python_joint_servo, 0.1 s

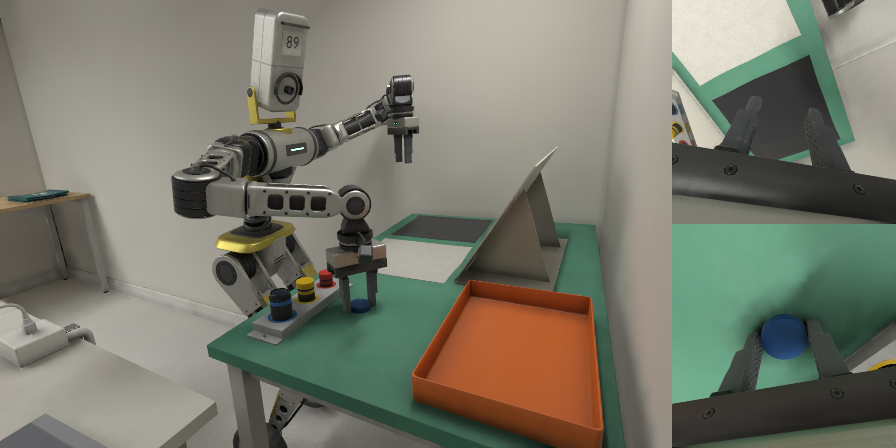R joints 72 66 -82 97 -99 82 -106, 438 -353 13, 0 0 -100, -67 -74 0, 46. L joints 113 39 -89 104 -68 101 -68, 400 140 251, 0 0 -100, -71 71 0, 45. Torso joints 350. Base. Camera 718 -999 366, -43 87 -25, 90 43 -7
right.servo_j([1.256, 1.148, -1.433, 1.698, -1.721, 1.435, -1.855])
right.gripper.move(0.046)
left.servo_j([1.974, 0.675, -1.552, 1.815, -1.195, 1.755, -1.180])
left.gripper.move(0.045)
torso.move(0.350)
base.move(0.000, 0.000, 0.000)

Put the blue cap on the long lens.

right.gripper.move(0.032)
